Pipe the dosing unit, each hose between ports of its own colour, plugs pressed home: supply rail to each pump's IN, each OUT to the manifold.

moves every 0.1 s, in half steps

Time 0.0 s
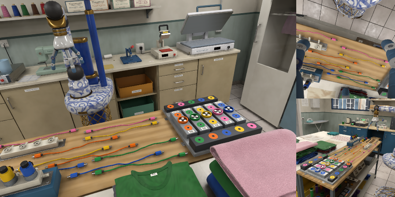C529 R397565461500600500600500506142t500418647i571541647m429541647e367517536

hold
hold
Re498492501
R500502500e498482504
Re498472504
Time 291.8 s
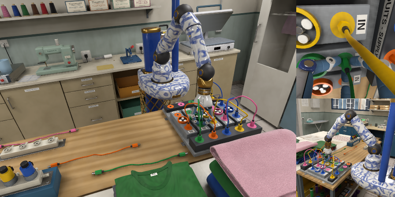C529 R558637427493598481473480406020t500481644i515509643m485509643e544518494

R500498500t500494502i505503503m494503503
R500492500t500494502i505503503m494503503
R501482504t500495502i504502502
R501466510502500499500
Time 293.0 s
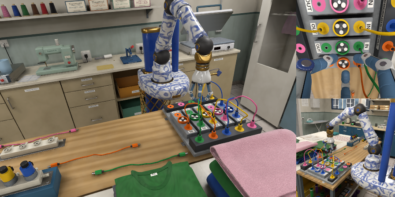C529 R557606440500600499472499404035t500474646i522513646m478513647e533507508

R500406500
R500428497
R499452498
R500478500
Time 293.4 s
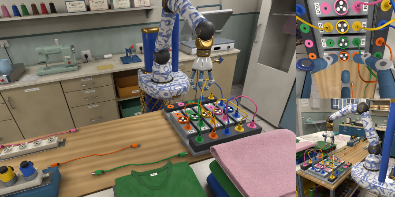C529 R557593440500600500472500404035t500474646i522513646m478513647e530505512

hold
hold
hold
hold
B499497500
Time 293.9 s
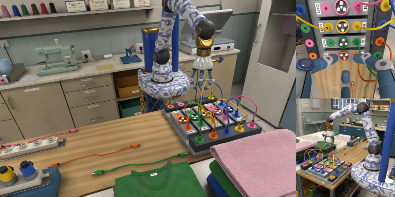C529 R557592440500600500472500404035t500474646i522513646m478513647e530505513

B497491500
B496485500
B494478500
B492473500
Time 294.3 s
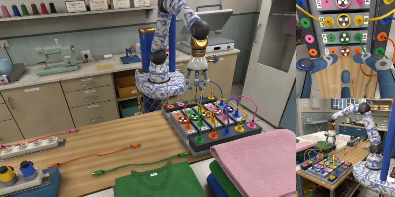C529 R550593440500600500472500404035t500474646i522513646m478513647e525505512

B490467500
B489462500
B488458500
B487455499
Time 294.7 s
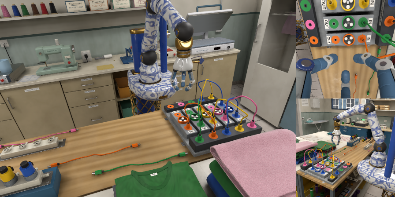C529 R533593440500600500472500404035t500474646i522513646m478513647e509505513

B486451499
B486449500
B485447500
B484446500
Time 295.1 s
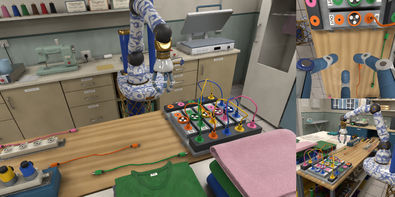C529 R510593440500600500472500404035t500474646i522513646m478513647e487505512

B484446500
B485447500
B486449499
B486452499
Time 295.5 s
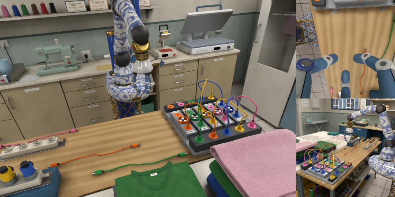C529 R487593440500600500472500404035t500474646i522513646m478513647e464505513

B487455500
B488459500
B490463500
B491468500
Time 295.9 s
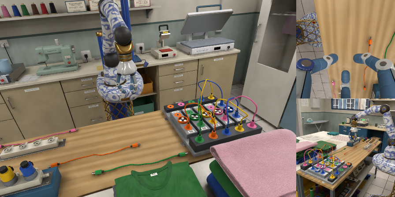C529 R470592440500600500472500404035t500474646i522513646m478513647e446505513

B492473500
B494480500
B496486500
B498493500
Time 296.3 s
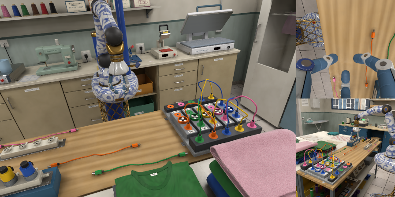C529 R462592440500600500472500404035t500474646i522513646m478513647e436505513

hold
hold
hold
hold
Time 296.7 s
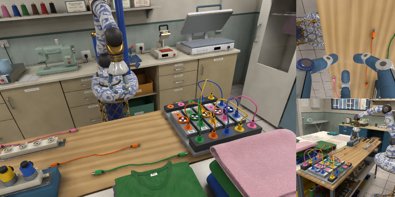C529 R462593440500600500472500404035t500474646i522513646m478513647e436505513

R486506502500494500500t500502500i498499500m502499500
R470514502500488497500t500503499i496497498m505497498
R446526505500480494500t500513495i484490493m517490492
R426534506502472493500t500502499i498498499m503498499
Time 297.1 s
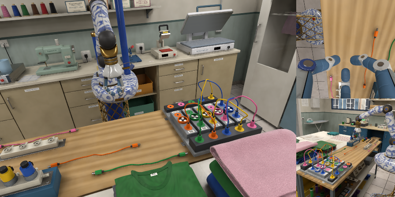C529 R456595440502600500480500402023t500479645i516509644m484509644e433504513

R413542507502466493500t500509497i490494495m511494495
R409544508501464492500t500494503i507504504m492505504
R406544508501464492500i507504504
R404544509501464492500
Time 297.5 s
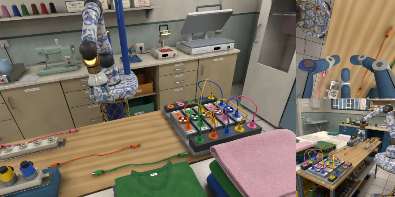C529 R435606442508600502509502400026t500478646i518510646m483510646e427504512

R406546508498462491500
R406546508498462491500
R406544508498462491500
R406544508498464491500
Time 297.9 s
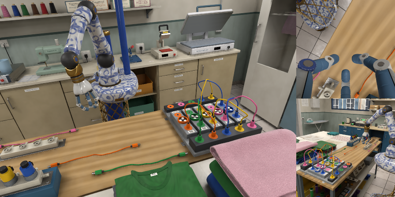C529 R415615444514599504535499406030t500477646i520511647m480511646e420506507

R407546506495464491500
R406546508495464491500
R406546508495462491500
R409546508495464491500
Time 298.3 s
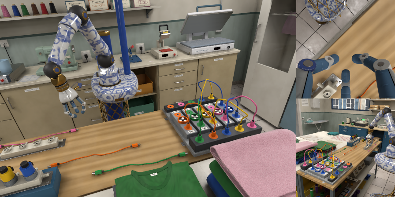C529 R398624445520598505555494417030t500477646i520511647m480511646e409511500

R419548507496468493500
R431550506495474494500
R456554504497482497500
R479554503499490498500
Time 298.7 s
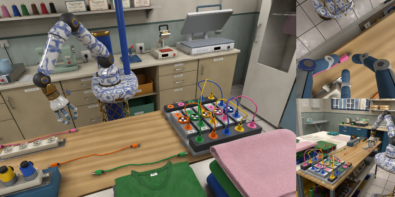C529 R384636446524597507570488430030t500477646i520511647m480511646e398518494

R493542501
R498528501498500501500
R500512500
R502504499
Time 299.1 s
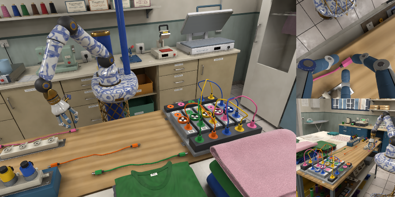C529 R383641446523597507570488430030t500477646i520511647m480511646e395522491

hold
hold
R502504496
R505512490500498500500
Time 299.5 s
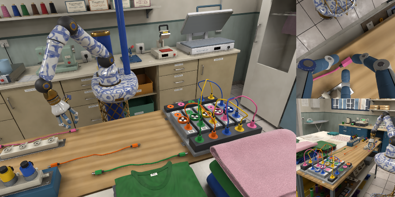C529 R383642446523597507571488430030t500477646i520511647m480511646e396522491

R507522483500496500500
R507528481
R507528486498498501500
R503524492
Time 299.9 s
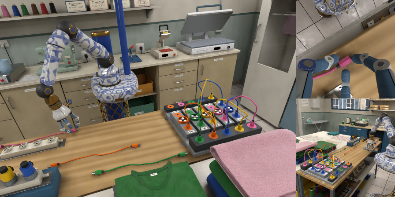C529 R385647442523597507572488432030t500477646i520511647m480511646e395526487

R503516497
R502510499t500503500i497499500m502499500
R500506500t500505500i495498500m504498500
R497504500i499500500
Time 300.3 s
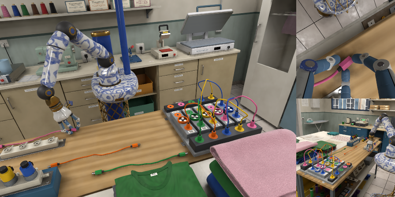C529 R385649442523597507572488432026t500480646i520511647m483510646e395527486

R494506500t500505500m504498500
R494506500500500500500t500502500i498499499m502499500
Ri495497498m501499499
R496504498
hold
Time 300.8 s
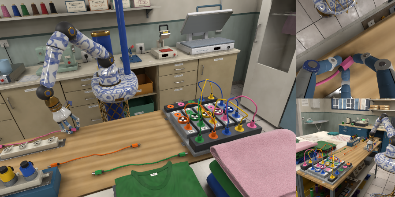C529 R384649442524597507572487432024t500483646i522513647m485509646e394528485

Rt500499500i495497499
R499504498500500500500
R500504500500502497500
R510504502501508492500
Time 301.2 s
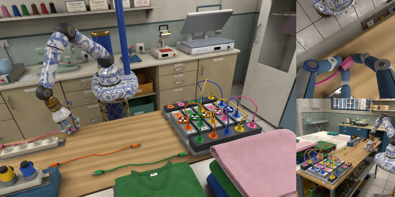C529 R385649442525596507571486431023t500483646i521512647m485509646e393528485

R520504504503514485500
R527504506506516476500
R527504506508516472500
R520504504508512467500
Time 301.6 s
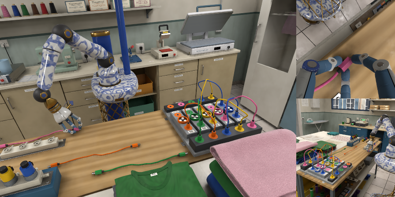C529 R390649443541591508561479423021t500484646i519511646m484509646e389530486

R511506504507508462500
R506506500506504461500
R504506502506502461500
R506506500506500461500
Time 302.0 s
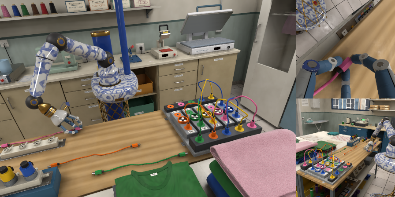C529 R391649443564576511552468421021t500484645i519511646m485509645e378540485

R503506500504500459500
R503506500506500461500
R503506500505500464500
R504506502502500472500
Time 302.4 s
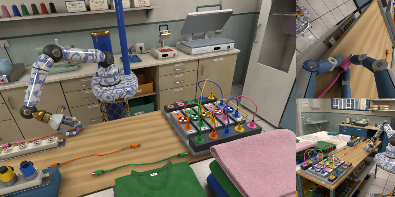C529 R392649443581557514542459419019t500484645i517510646m485509645e370553484

R501504502501502480500
hold
R503502500
hold
hold
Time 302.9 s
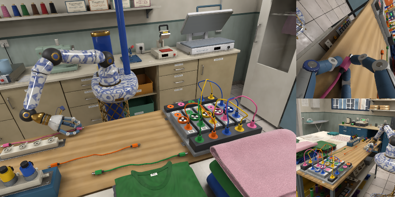C529 R392649444584552513539457419019t500484645i517510646m486510645e367558484

Rt500502499i495497498m503495498
Rt500512494i481489490m516487490
Rt500518490i476486484m522484484
Rt500518490i480489487m521485485
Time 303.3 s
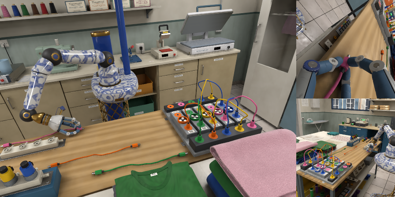C529 R392649444584552513539457419011t500486645i511506643m489507644e367558484

R500496500t500519490i481489487m521485485
R500484500t500520489i480489486m522484484
R500472500t500520488i479488485m523483483
R501460502t500521488i478487484m523483482
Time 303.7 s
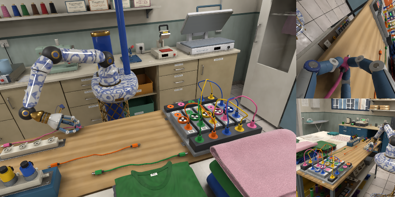C529 R392645444584552513539457419010t500486645i510506643m489507644e368556484

R500454500t500521487i478487483m524482480
R500460500t500522486i477486482m525482479
R500472500
hold
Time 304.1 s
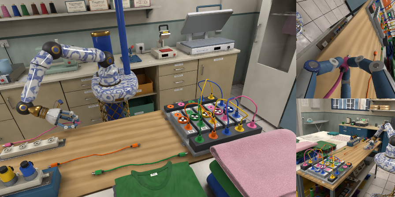C529 R392638444584552513539457419010t500486645i510506643m489507644e369550486

hold
hold
R514494504498498504500
R529488509495498510500i478486483m524481480
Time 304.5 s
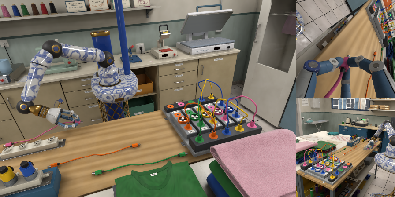C529 R394637444583554513541457420010t500486645i510506643m488507644e369549487

R553480515490498519500
R569474522485498526500t499523485i476485480m526480477e562402523
R582468527485496532500
R587468527485494532500t499527482i473483476m530478473
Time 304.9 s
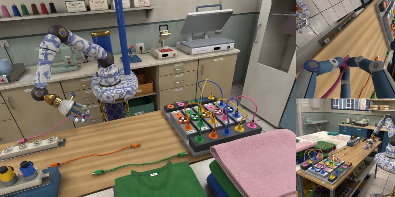C529 R408633449572569509550458425010t500486645i510506643m488506644e381530491

R587468527485494532500t499529479i470481472m532477468
R587468527486494533500t499530478i470481471m533477467
R589466529486494533500i469481470m534477466
R589468529486492533500t499531477
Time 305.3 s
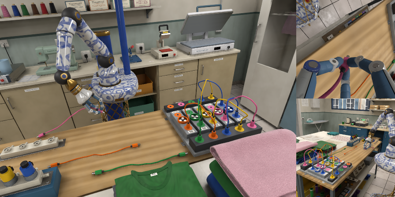C529 R426627454553585503563463431009t500487644i510506643m488506644e399513502

R587468527488492532500
R589470523489492533500t499526482i474483477m529478473
R591474516489492533500t499522487i479486484m524481480
R590480506489492533500
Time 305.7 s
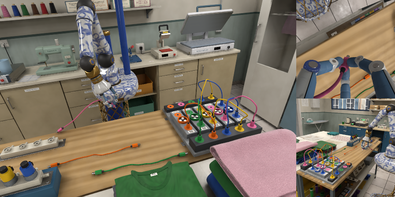C529 R444621459531595497574474438010t500486645i510506643m488506644e417503514

R590488494489492533500t499522486
R592494484489492533500
R595498478490492535500
R595500476492492536500
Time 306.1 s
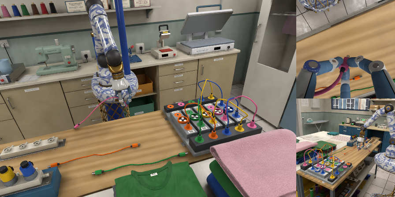C529 R463620455507599492582490444010t500486645i510506643m488506644e429503515

R595500476492490536500t499523485i480486484
R595500478492490536500t499523485m524481479
R594500480493492535500t499523485
R592502484493494532500t499525484i478485482m526480477
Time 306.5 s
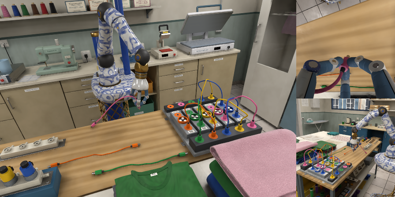C529 R482620450482597487586509450010t500486645i510506643m488506644e445510506

R588502498495494525500t499528481i475483478m529478473
R585500516496496517500t499531478i472482474m532477468
R581500533497498508500t499530478i472482475m532477469
R581500544t499525483i478485482m526479476
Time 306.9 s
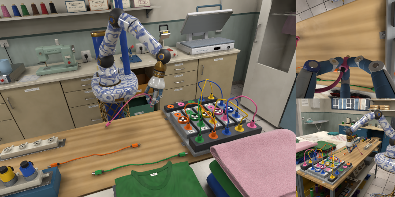C529 R500620454472595484586517451009t500487644i510506643m488506644e460517503

R580500550t499523485i481486485m524480480
R580500550t499523485
R579502551t499524485m524480479
R579500551
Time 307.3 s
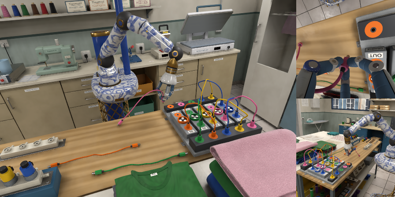C529 R516621465472595484586517451010t500486645i510506643m488506644e469522506

R579500548
R579500548
R579502548
R576504548t499524485
